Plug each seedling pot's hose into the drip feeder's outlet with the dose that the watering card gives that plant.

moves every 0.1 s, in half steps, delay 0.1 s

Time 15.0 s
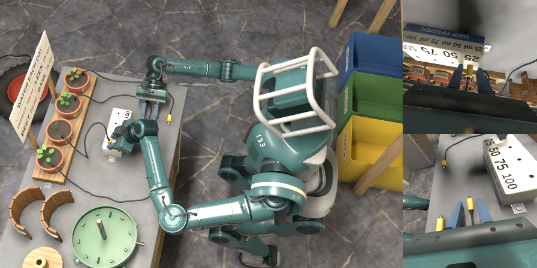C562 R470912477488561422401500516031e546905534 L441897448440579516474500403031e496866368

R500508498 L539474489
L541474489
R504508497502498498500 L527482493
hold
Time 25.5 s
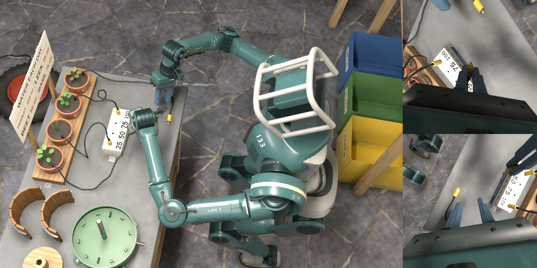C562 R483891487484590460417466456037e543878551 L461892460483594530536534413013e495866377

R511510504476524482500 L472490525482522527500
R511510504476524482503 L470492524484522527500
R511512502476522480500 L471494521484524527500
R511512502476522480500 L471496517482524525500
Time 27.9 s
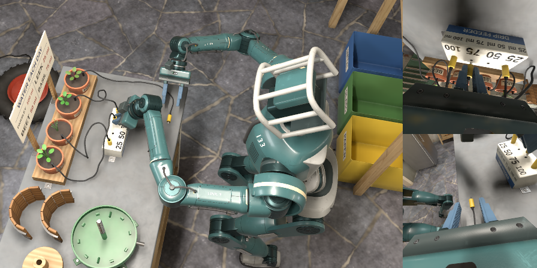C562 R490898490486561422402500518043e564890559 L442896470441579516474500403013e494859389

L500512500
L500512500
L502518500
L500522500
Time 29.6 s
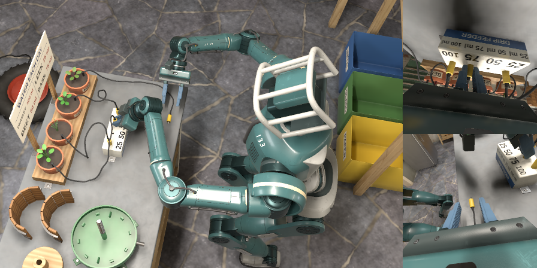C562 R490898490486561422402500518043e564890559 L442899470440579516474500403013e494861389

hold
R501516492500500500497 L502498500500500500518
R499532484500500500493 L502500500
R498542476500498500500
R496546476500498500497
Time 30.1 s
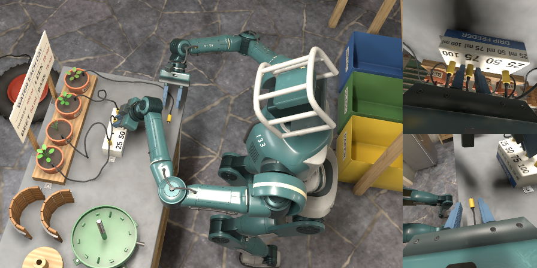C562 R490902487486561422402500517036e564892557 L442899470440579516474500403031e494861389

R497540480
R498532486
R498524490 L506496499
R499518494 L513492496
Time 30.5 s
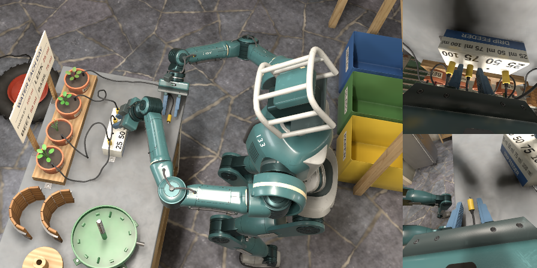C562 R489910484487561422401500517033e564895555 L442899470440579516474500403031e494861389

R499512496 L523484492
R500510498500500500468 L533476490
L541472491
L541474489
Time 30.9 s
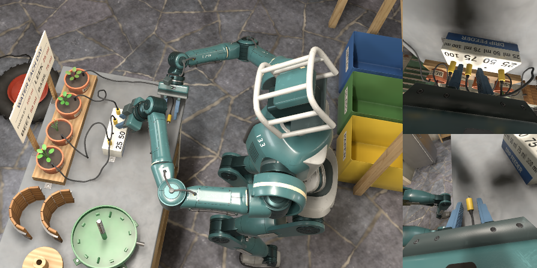C562 R489912483486561422401499517023e564896555 L449894468440579516474500403031e494859385

L527484493
R502502498
hold
hold
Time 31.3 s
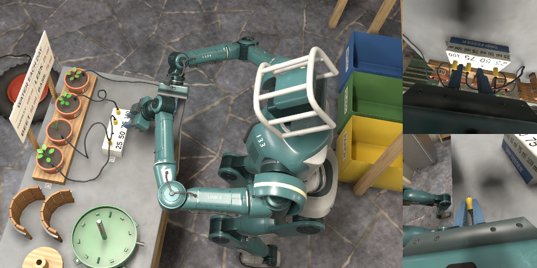C562 R489912483486561422401500517013e564896555 L452892467440579516474500403031e494858384

hold
hold
R500488500507494503500 L506490464500500500505
R500472498514488508500 L512480431500500500510
R495460493521482515500 L515476414
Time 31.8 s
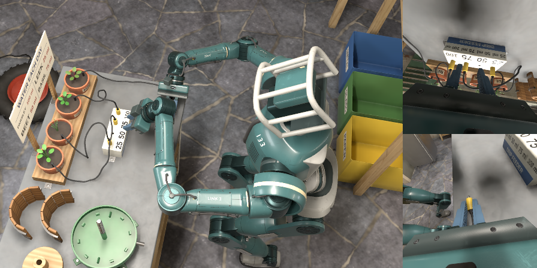C562 R489908482488566425401495511013e562894555 L454889458440579516474500403041e494857377

R488460488524478518500 L517478414500500500506
R479466483524476520500 L515478414
R472472479524476520500 L515478414500500498505e519500424
R470476477526476520500 L515478414
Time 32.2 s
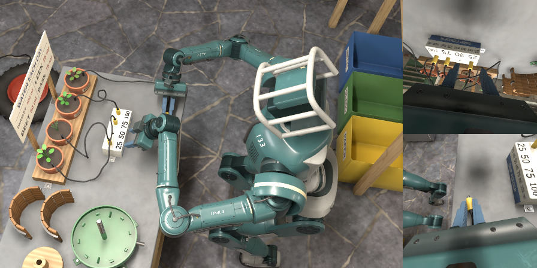C562 R485902479490575435402482494013e551889551 L456885443440578516474500403052e497856360

R467478475526476520500 L518478416498500498505
R467478473524478520500 L516476416
R465478474524478520500 L516478418500500500503
R465480472526476520500 L514482429
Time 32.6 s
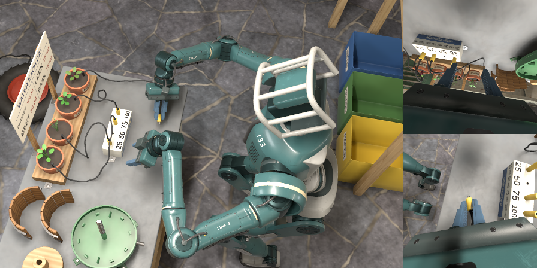C562 R477897473488585449409470471013e539883545 L460880423440579516474500403060e504855344

R465480472526476520500 L511486445
R465482472524476520500 L505492471
R463482474524478518500
R463484474524478518500
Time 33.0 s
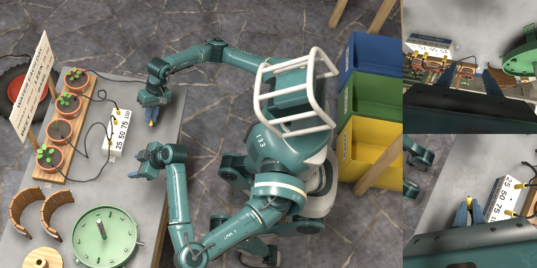C562 R469893468484591463420466451013e529876536 L461878418440579516474500403060e508854337

R463484476524476520500
R466486478526476520500
R466486480526478520500
R464486480524478520500
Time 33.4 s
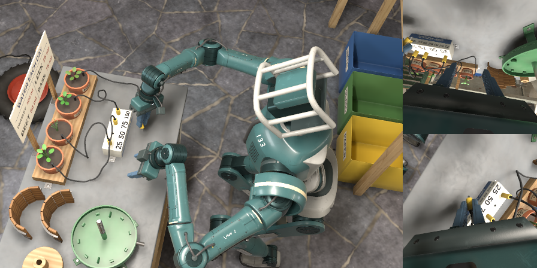C562 R463891464477594475433466434013e522869528 L461878418440579516474500403060e508854337

R464488482524476520500
R465490484524476520500
R465492486524478520500
R466494490524476520500
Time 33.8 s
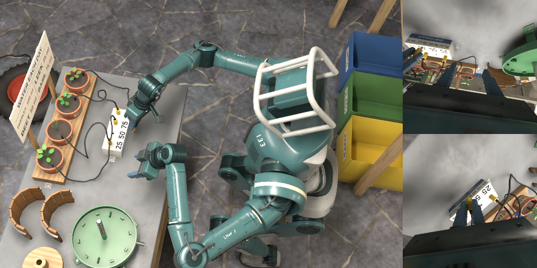C562 R456888460466593487450471419013e519863522 L461878418440579516474500403060e508854337

R468496493524476520500
R467498498524476520500
R467498498524478520500
R467500500524478520500
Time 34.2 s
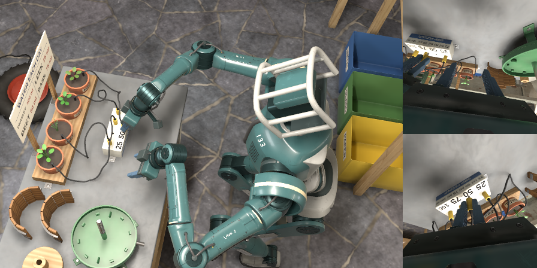C562 R449888459455589497468481407013e517860518 L461878418440579516474500403060e508854338

R467500500526476520500
R468502502524478520500
R470502501522480519500
R474504504517482515500e500506500
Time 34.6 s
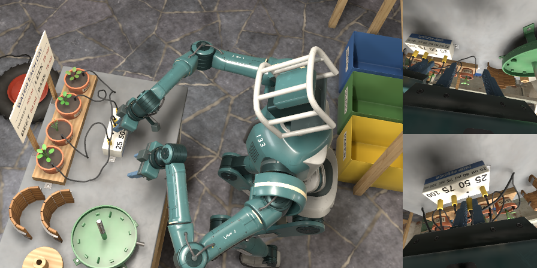C562 R442888459443582504485494401013e517858517 L461878418440579516474500403060e508854337

R480504503514486510500
R490504502507494505500
R496500501
hold
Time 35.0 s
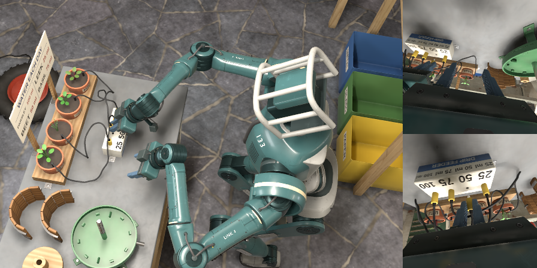C562 R439888460439579505491500400013e517859516 L461878418440579516474500403060e508854338

R500500500500500500500
R500500500
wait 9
R500508500
R502516500
R502522500
R500518500
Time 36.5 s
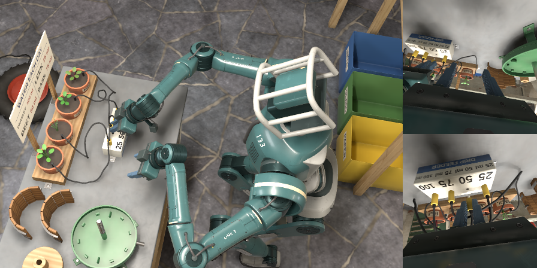C562 R440890460439579505491500400013e517860517 L461878418440579516474500403060e508855338

R500516500
R500512500
R500512500
R500512500
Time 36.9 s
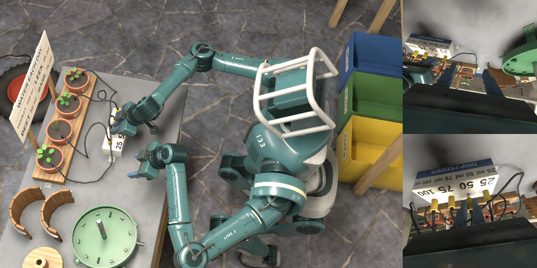C562 R440893460439579505491500400013e517861517 L461878418440579516474500403060e508855338

R500516500
R500518500
R500522500
R500528500
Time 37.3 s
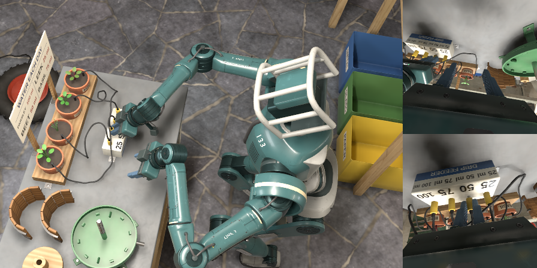C562 R440895460438578505491500400013e517862517 L461878418440579516474500403060e508854338

R500532500
R500536500
hold
hold
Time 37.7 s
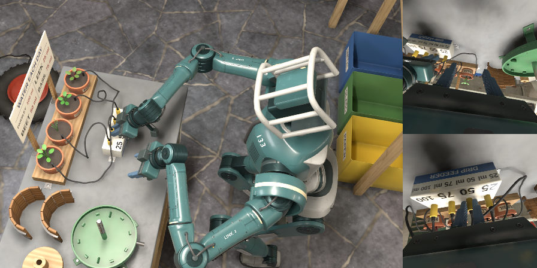C562 R440896460436577505491500400013e517863518 L462878418440579516474500403060e508855338

hold
hold
hold
hold
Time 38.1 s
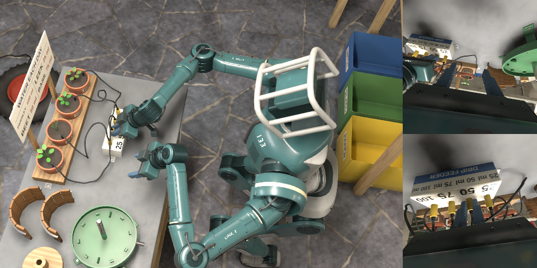C562 R440896460436577505491500400013e517863518 L462878418440579516474500403060e508855338

hold
R498518500
R498508500
R498502500
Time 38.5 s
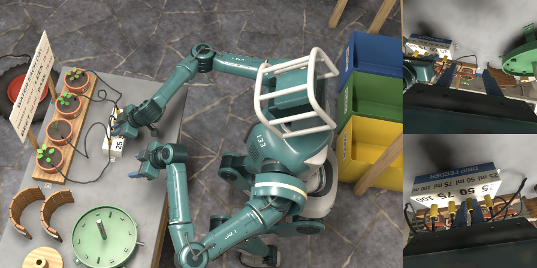C562 R440896460438578505491500400013e517863517 L461878418440579516474500403060e508855338

R498498500
hold
hold
R500496500
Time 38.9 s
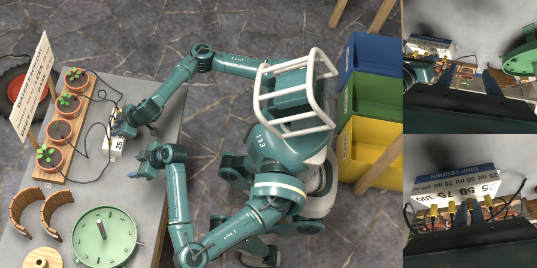C562 R440896460439579505491500400013e517862517 L461878418440579516474500403060e508855338

R500498500500500500518
R500500500
hold
R500504498
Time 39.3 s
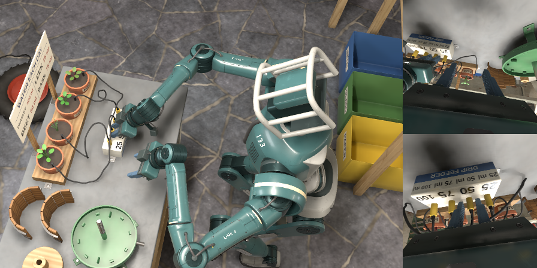C562 R440896460439579505491500400031e517862517 L461878418440579516474500403060e508854338

hold
hold
R504498501
R508494501
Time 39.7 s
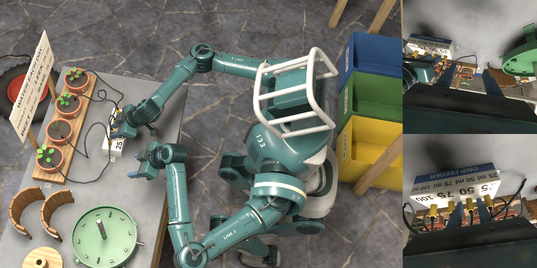C562 R440896459439579505492500400031e517862517 L461878418440579516474500403060e508854338

R518486499
R530480497
R538474497
R542472497
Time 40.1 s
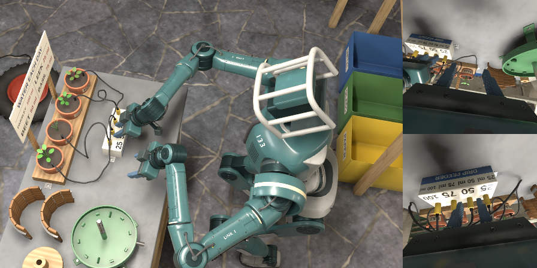C562 R447892459439579505492500400031e518861520 L461878418441579516474500403060e508855338

R546468510500500500508
R553466537e519492548
R557464559500500500515e527492562 L500500500
R558464565e534492569
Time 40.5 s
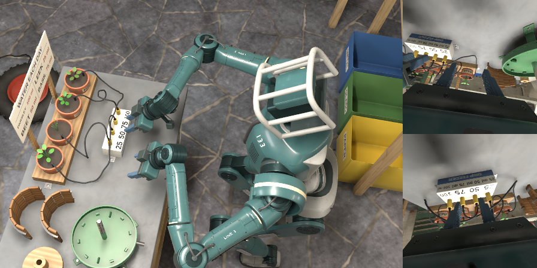C562 R458885467438578505492500400048e522859529 L461878418441579516474500403060e508855338

R556464565502500500508e535490563
R556464565
R553468560500500498505
R543472549
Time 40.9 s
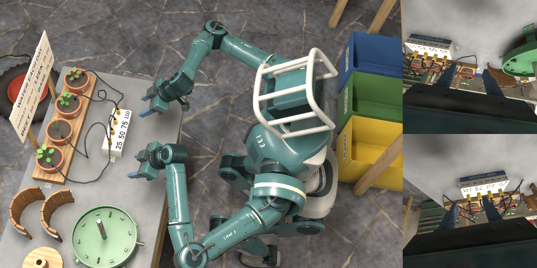C562 R468878479438579505492500400061e530856542 L461878418441579516474500403060e508855338

R528482534
R513492516
hold
hold
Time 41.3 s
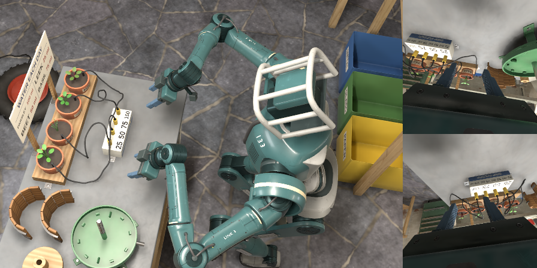C562 R472876483439579505492500400061e533855546 L461878418440579516474500403060e508855338

hold
hold
hold
hold
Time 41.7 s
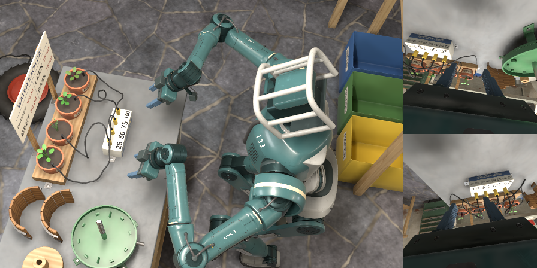C562 R472876483439579505492500400061e533855546 L461878418440579516474500403060e508855338

hold
hold
hold
hold
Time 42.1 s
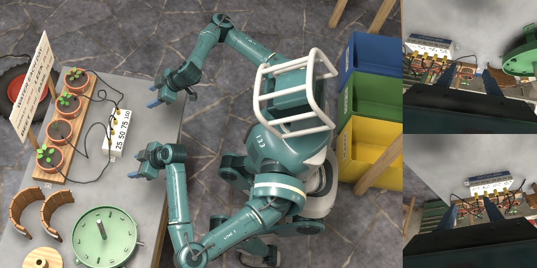C562 R472876483439579505492500400061e533855546 L461878418440579516474500403060e508855338

done
